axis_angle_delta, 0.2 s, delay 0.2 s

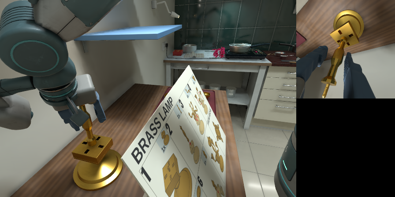R 656 355 176, 39 -28 -88, 52 86 -4, 50. Base. Camera 300 524 412, 53 -72 -45, -82 -57 -5

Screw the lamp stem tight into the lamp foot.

position: -1.1 0.5 -0.2; rotation: -0.05 0.58 0.81 29.5
base: 0.0 0.0 0.0
